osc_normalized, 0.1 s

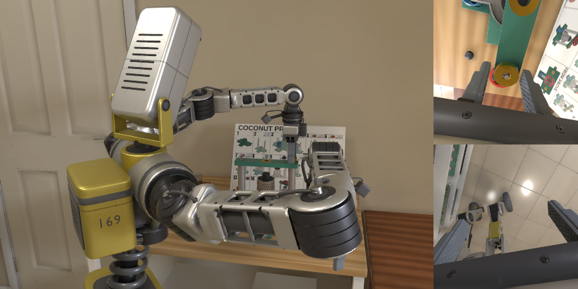R 330 -270 214, 0 0 -100, -7 -100 0, 110. L 592 206 234, 1 0 -100, 67 74 1, 42. Base. Camera -223 -931 720, 41 86 -30, 90 -44 -3

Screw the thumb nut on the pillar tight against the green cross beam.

[0.000, 0.000, 0.000, 0.000, 0.000, 0.000, -1.00, -0.001, 0.004, -0.001, 0.001, 0.002, 0.329, 0.24, 0.000, 0.000, 0.000]
